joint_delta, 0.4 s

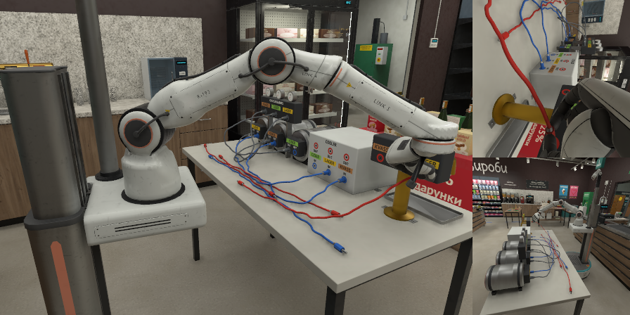R joints 25 56 63 -90 -79 27, 850 -130 991, 76 13 -63, -16 99 0, 2, tips 24 50 154, 26 82 157, 9 65 87, -14 62 78, -32 60 71. Torso joints 591. Base. Camera 40 -839 1362, 28 91 -32, 95 -30 -1

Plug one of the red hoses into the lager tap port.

R496505491499507505498t502512495i502487493m500500502r500499501l501500501 B500500500
